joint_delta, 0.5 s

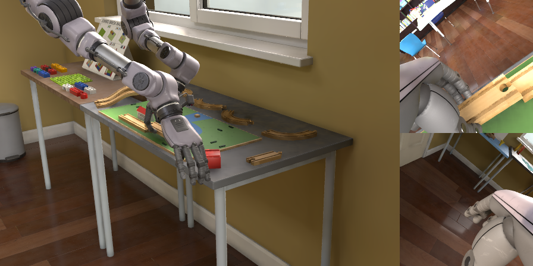R joints 47 -21 17 141 34 -142, 619 74 824, 0 0 -100, 100 0 0, 96, tips 15 -12 123, 26 105 124, 5 106 125, -16 106 122, -40 102 103. L joints -33 15 115 50 -79 -90, 170 233 784, -1 0 -100, 0 100 0, 35, tips 15 -21 124, 23 -71 125, 5 -71 125, -12 -43 55, -28 -40 51. Torso joints 566. Base. Camera 1627 -538 1332, -80 51 -33, 55 84 -4

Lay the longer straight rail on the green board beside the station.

L502492488495513483485t501485497i499508498m500507498r500500500l500500500 B500500500
